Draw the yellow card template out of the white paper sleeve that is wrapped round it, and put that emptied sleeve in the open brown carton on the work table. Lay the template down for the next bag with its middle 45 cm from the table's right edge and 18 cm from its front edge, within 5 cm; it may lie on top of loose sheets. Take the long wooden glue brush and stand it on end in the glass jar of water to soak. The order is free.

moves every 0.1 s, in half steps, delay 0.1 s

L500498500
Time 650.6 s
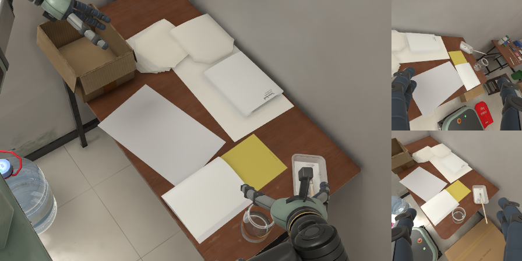C557 R559688340506572570600495496126t500425646i512574647m488574647e533651289 L462695444581556485512458410126t500575645i512426647m488426647e412663429

R500502500 L500502500
R502512500e500512500 L500510500e500512500
R502524500e500526500 L500524500e500524500
R502540498e500542500 L502540500e500542500
R500552498e500554500 L502552500e500554500
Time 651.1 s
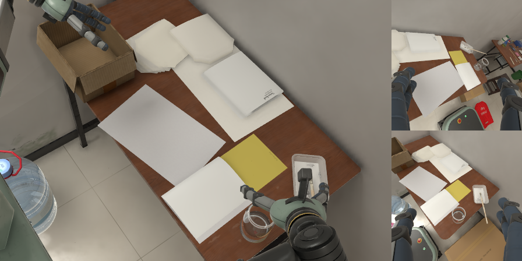C557 R559690341506572570600495496126t500425646i512574647m488574647e533653289 L462697444581556485512458410126t500575645i512426647m488426647e412665429

R500566498e498564500 L502566498e502566498
R500568500e498566500 L500566498e500566500
R500564500e500562500 L500564500e500564500
R500552500e500552500 L500552500e500554500
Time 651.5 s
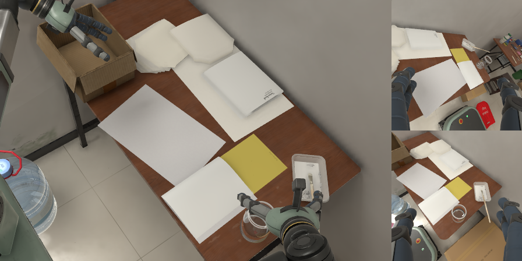C557 R559700340506572570600495496126t500425646i512574647m488574647e533662288 L462706444581556485512458410126t500575645i512426647m488426647e412674429

R500546500e500548500 L500546500e500548500
R502550500e500552500 L500550500e500552500
R502554500e500556500 L500554500e500556500
R502560500e500560500 L500560500e500562500
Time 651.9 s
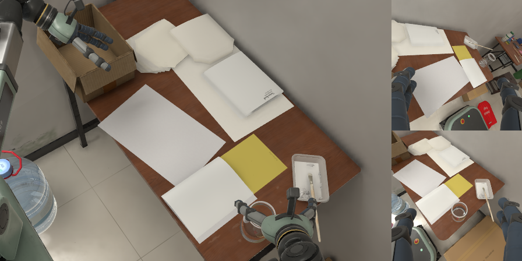C557 R559708340506572570600495496126t500425646i512574647m488574647e533671289 L462715444581556485512458410126t500575645i512426647m488426647e412683429

R500558500e500560500 L500558500e500560500
R500560498e500560500 L502558500e500560500
R500552498e500554500 L502552500e500554500
R500552498e500554500 L502552498e500554500
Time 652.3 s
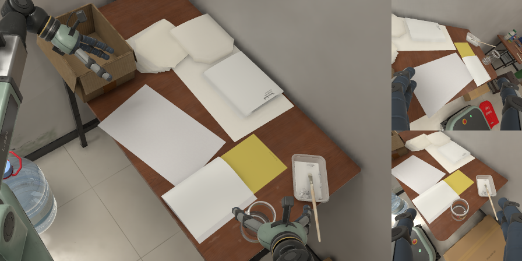C557 R559718340506572570600495496126t500425646i512574647m488574647e533681289 L462724444581556485512458410126t500575645i512426647m488426647e412693429

R500552500e500554500 L500552498e500554500
R500554500e500554500 L500552498e500554500
R500548500e500548500 L500548500e500550500
R502538500e502540500 L500538500e500540500
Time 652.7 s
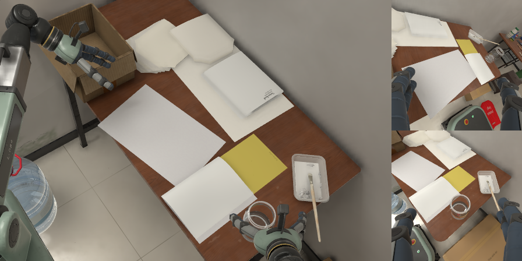C557 R559726340506572570600495496126t500425646i512574647m488574647e533689288 L462733444581556485512458410126t500575645i512426647m488426647e412701429

R502524500e502528500 L500524500e500528500
hold
hold
R500500500
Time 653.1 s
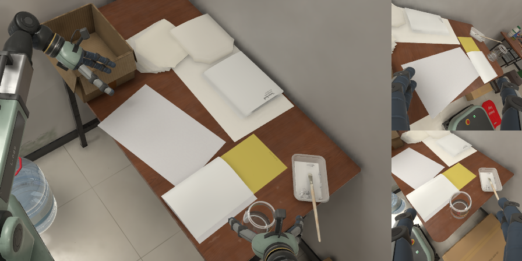C557 R559731340506572570600495496126t500425646i512574647m488574647e534694289 L462738444581556485512458410126t500575645i512426647m488426647e412706429

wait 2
Rt500501501i500499500m500499500
Rt500515506i500492504m500492504
Rt500549511i500470509m500470509
Rt500580503i500445509m500445509
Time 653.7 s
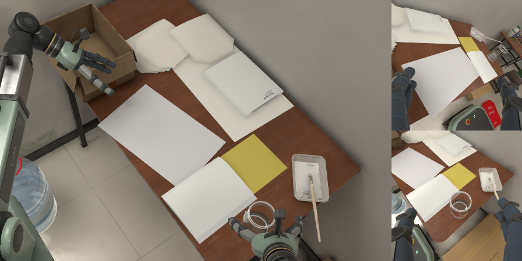C557 R559731340506572570600495496126t500427647i512572647m488572647e533695289 L462738444581556485512458410126t500575645i512426647m488426647e412707429

Rt500598481i500445506m500445506
Ri500462501m500462501
Rt500541479i500483499m500483499
Rt500518488
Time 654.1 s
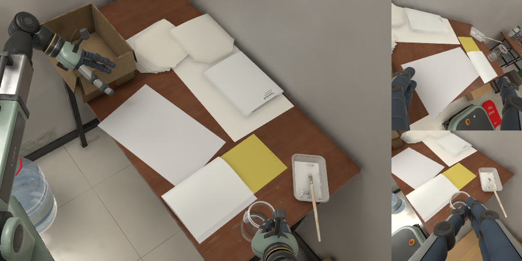C557 R559732340506572570600495496000t500519645i512522657m488522657e533695289 L462738444581556485512458410126t500575645i512426647m488426647e412707429

Rt500515490i500491499m500491499
R500500502 L502500498t500494500i500507500m500507500
R502504510498496496500t500514489 L502504492506504496500t500488500i500512500m500512500
R501512524496492492500i500490499m500490499 L505510484512508493500t500488500i500512500m500512500
R502522544493488484500i500491499m500491499 L509520474521514487500t500490500i500511500m500511500
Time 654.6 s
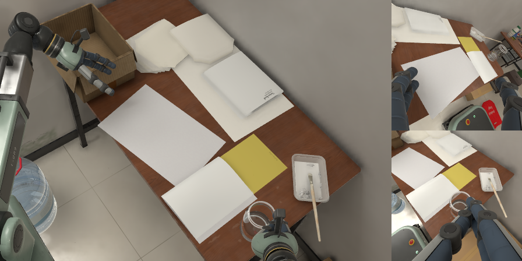C557 R559732341506572569600494496000t500521644i512524658m488524658e533695289 L462738444582556485512458410120t500570646i512432647m488432647e412707428

R503532564489482477500t500516488i500492499m500492499 L512528464527520481500t500493500i500511500m500511500
R503538576487478471500t500516487i500493500m500493500 L514532459533524477500t500494500i500511500m500511500
R502542584485476469500 L514534455535526476500t500495500i500511500m500511500
R502544586485476469500 L514536455537526476500t500494500i500511500m500511500
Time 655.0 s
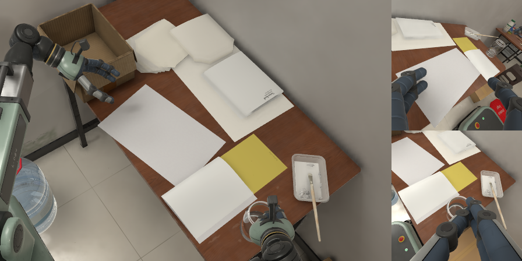C557 R560736349508574566599484506000t500520644i512524658m488524658e534697297 L464742439585550484500470405096t500559646i512446647m488446647e412713424

R502546586485476469500t500515487 L514536453537526476500t500493500i500511500m500511500
R504548586485476469500 L514536455537526478500t500492500i500511500m500511500
R504550588485476467500t500515487 L514536453537528478500t500491500i500512500m500512500
R504552590483476467500t500515487 L514536455537528478500t500491500i500512500m500512500
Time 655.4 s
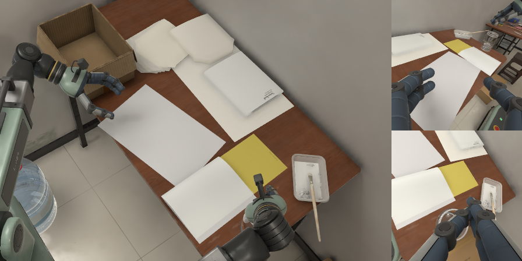C557 R561745365513579560592467523000t500521643i512525658m488525658e533702315 L466749431589541480481494402073t500550646i512460647m488460647e412723417

R502556594483476467500t500519483 L514536453537528476500t500491500i500505500m500505500
R504560598485476469500 L514536455537526476500t500491500i500505500m500505500
R503562600485474469500t500519482i500492499m500492499 L516536453537526476500t500489500
R504564596485474469500t500514486 L516536455537526476500t500497499i500504499m500504499
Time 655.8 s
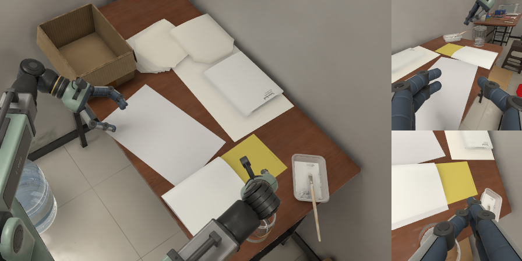C557 R562753378519581556582456536000t500522642i512525658m488525658e532706327 L468754424590534475469514406056t500541646i512467647m488467647e412729415

R502566588485476467500t500516485i500493499m500493499 L516534455537528476500t500486497i500513497m500513497
R502568578485476467500t500514486 L516534455537528476500t500495499i500504499m500504499
R501570568485476467500t500515486i500494500m500494500 L516534455535528478500t500484497i500509498m500509498
R501568558485476469500t500515485i500493500m500493500 L514536453535526476500t500502501i500494501m500494501
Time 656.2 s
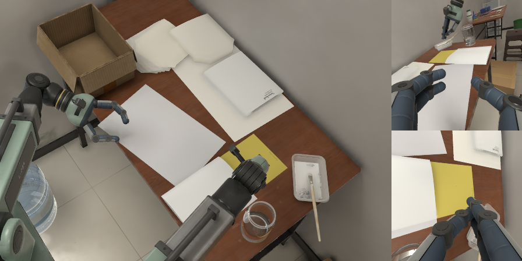C557 R563764393525582552568447551000t500522641i512525658m488525658e531714342 L471759417591528468459537417036t500529644i512476645m488476645e414737412

R500562548487478471500t500514486 L514536455537526476500
R500552536489482477500i500492499m500492499 L516536453537526476500
R501540524491486484500i500491499m500491499 L516532457535526478500i500496501m500496501
R501522512t500515486i500491499m500491499 L511522470525518485500
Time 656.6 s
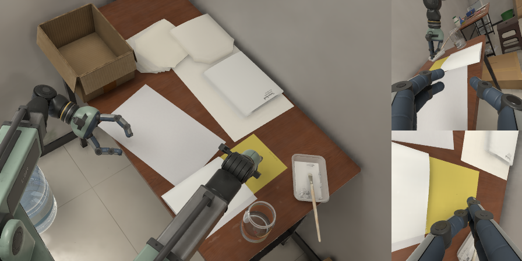C557 R563774401532581549552442563000t500521641i512525658m488525658e529723351 L473765409589522460455559433041t500530645i512472646m488472646e417744410

R500510506i500491499m500491499
R500502502500498498500t500517484
Rt500516485 L500500496
L500498498
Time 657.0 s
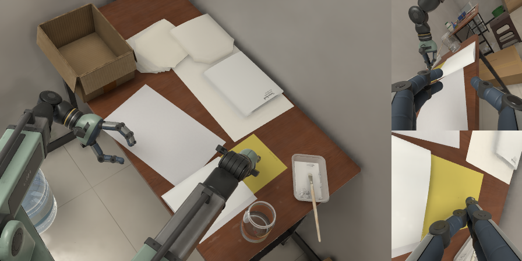C557 R563777403534581548547441566000t500519641i512523658m488523658e528726353 L474768405587521455454568443044t500531645i512470647m488470647e419747409

Rt500516484
Rt500516484
Rt500516484
R502498498t500517483
Rt500516484 L500496498
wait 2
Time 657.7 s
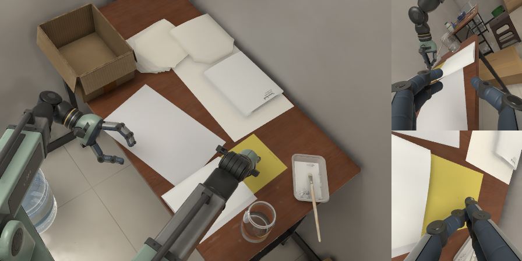C557 R563777403534581548547441566000t500518641i512522658m488522658e528726353 L474768405587521455454568443044t500531645i512470647m488470647e419747409

Rt500516486 L502498500
Rt500516486
hold
R500510500t500516485 L502502496504502498500
R500530500t500517484 L502506490508506494500
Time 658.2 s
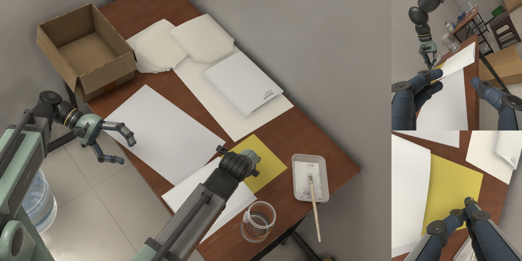C557 R563777403534581548547441566000t500517641i512521658m488521658e528726353 L474768405587521455454568443044t500531645i512470647m488470647e419747409

R502546500t500516485 L507514480514512491500
R502550500t500517484 L509522472523516485500
R500542500498500500500t500519482 L514528465529520481500
R498528498t500516485 L514530461533524479500
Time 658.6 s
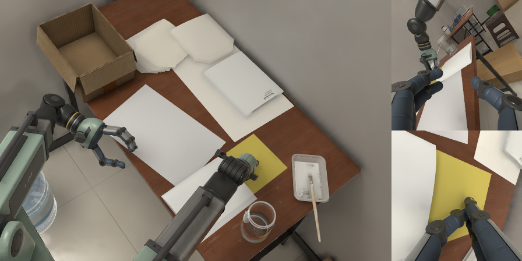C557 R563784403534581548547441566000t500517641i512521658m488521658e528731353 L475771402585520451455575452044t500531645i512470647m488470647e420749409

R490514494t500515486i500495500m500495500 L516532457533526477500
R479506487t500517487i500493499m500493499 L514532457535526478500
R467506480t500518488i500491499m500491499 L516534457535526478500
R457504474t500517489i500488498m500488498 L516534457535526478500
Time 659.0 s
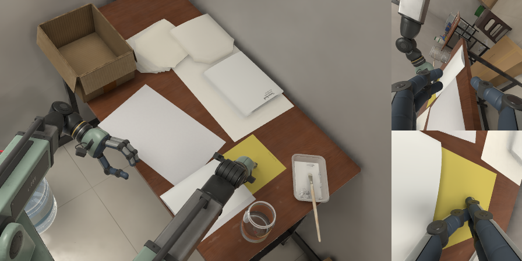C557 R562786402534581548547441566000t500519640i512523658m488523658e527733353 L477776395580519444460588473044t500531645i512470647m488470647e424753407

R453504470t500520486 L516532457535526478500
R451502468t500517488i500483497m500483497 L516532457535526478500
R451502468t500517488i500480496m500480496 L514532459535524478500
R455502472i500476495m500477495 L516532459533524477500
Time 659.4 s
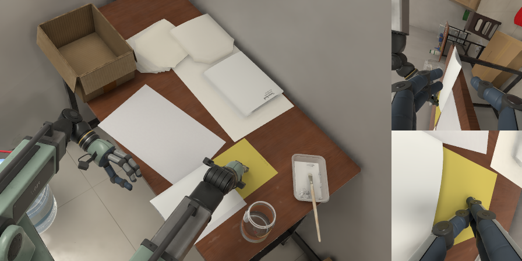C557 R554786398534581548547441566000t500523641i512524658m488524658e521733348 L479781388574521436470595496044t500531645i512470647m488470647e428757405

R465502478t500517488i500476495m500476495 L514528465529522479500
Rt500515489i500474494m500474494 L511522470525518485500
Rt500515489i500472493m500473493 L507514480516512491500
R496504496t500514490i500470492m500471493 L505508488510506494500
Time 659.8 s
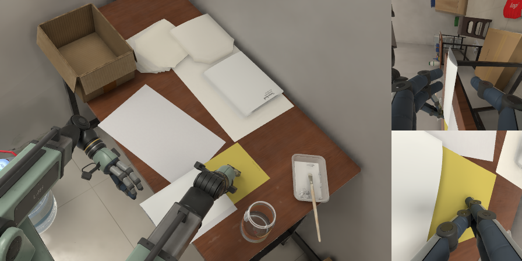C557 R549786395534581548547441566000t500523642i512522657m488522657e515733344 L481786382569523432481597514044t500531645i512470647m488470647e433760403

Ri500469491m500470492 L502502494
Rt500514491i500468491m500469491
Ri500467490m500468491
Ri500467490m500467490
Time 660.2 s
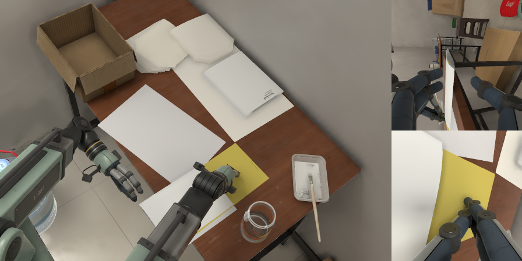C557 R549786394534581548546441566000t500523643i512520657m488519657e515733344 L481787381568524431483597517044t500531645i512470647m488470647e433760402

Rt500512492i500466489m500466490
Ri500465489m500465489 L502498498t500495500i500505500m500505500
Ri500464488m500465488 L513500485
R502506498t500512492i500463488m500463487 L523500469i500505500m500505500
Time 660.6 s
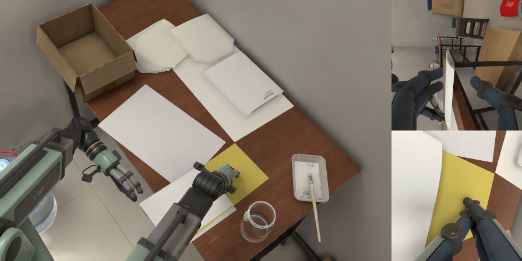C557 R549786394534580548546441566000t500523643i512519657m488518657e515733344 L482787381568524431483597517041t500529645i512472647m488472647e433760402

Ri500462487m500462487 L538500452t500495500i500505500m500505500
R502508500i500462487m500462486 L545500442t500496500i500505500m500505500
Ri500461486m500461486 L545500442t500496500i500505500m500505500
R502508500i500460486 L538500450t500496500i500505500m500505500
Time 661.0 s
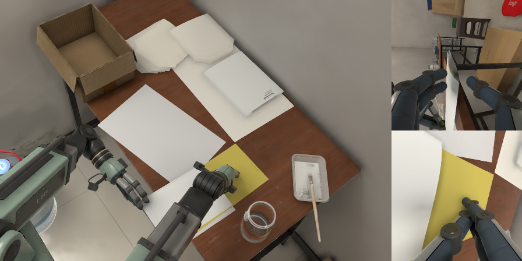C557 R549785395534580549546440566000t500522643i512517657m488516656e515733344 L487787374568524431483597517029t500524645i512478647m488478647e437760397

Ri500460485m500461485 L528500465t500496500i500505500m500505500
R504510498i500461486m500462486 Lt500496500i500505500m500505500
R504510500i500460484m500461485 Lt500496500i500505500m500505500
Ri500459484m500461484 Lt500496500i500505500m500505500
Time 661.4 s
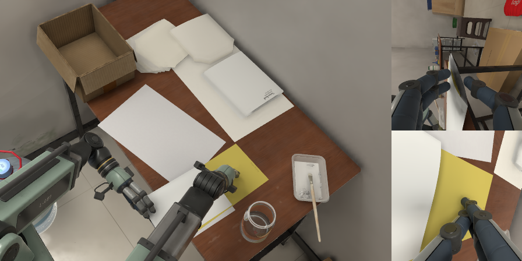C557 R549785395534580549546440566000t500520644i512515657m488514656e515732344 L491787368568524431483597517019t500519645i512483647m488483647e440760391

Ri500459483m500460483 Lt500496500i500505500m500505500
Ri500458483m500459483 Lt500496500i500505500m500505500
R504512498i500458482m500459483 Lt500496500i500505500m500505500
Ri500458482m500459482 Lt500496500i500505500m500505500
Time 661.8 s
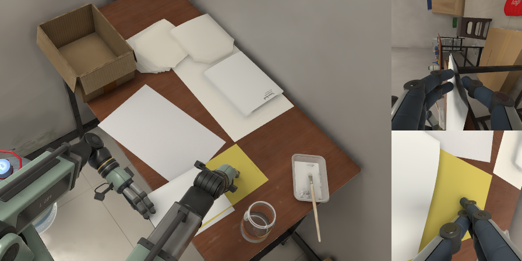C557 R550785395534580549546440566000t500520644i512513656m488512656e516732344 L491787368568524431483597517009t500515645i512488647m488488647e440760391

Lt500496500i500505500m500505500
Ri500458481m500459482 Lt500496500i500505500m500505500
Ri500458481 Lt500496500i500506500m500506500
Ri500457480m500459481 Lt500496501i500506500m500506500
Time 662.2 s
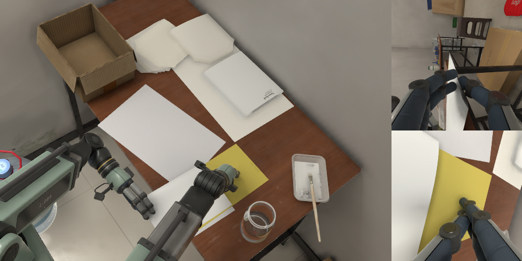C557 R550785395534580549546440565000t500519645i512512656m488511656e516732345 L491787368568524431483597517000t500510645i512494647m488494647e440760391

Rm500459481 Lt500496500m500506499
Ri500457480m500459481 Lt500494500i500504499m500505499
Rm500459481 Lt500493499
Ri500457480 Lt500494497i500505497m500506497
Ri500457479 Lt500490495i500509496m500510496
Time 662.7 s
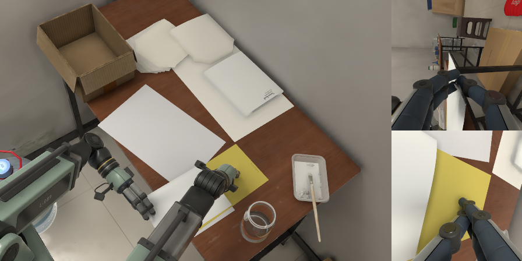C557 R550785395535580549546440565000t500519645i512511656m488510656e516732345 L491787368568524431483597517000t500508647i512497648m488495648e440760391

L502500500t500487493i500512495m500513494
hold
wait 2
L489494518
Rm500460481 L476490535
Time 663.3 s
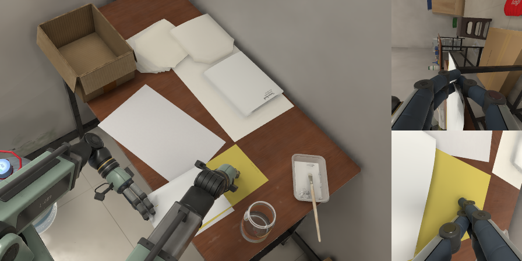C557 R550785395535580549546440565000t500519645i512510656m488510655e516732345 L491787368568524431483597517000t500508646i512498647m488496648e441760391

L459482556500498500500
L449476572500496500500
L440470585500494500500
L436466593500490500500
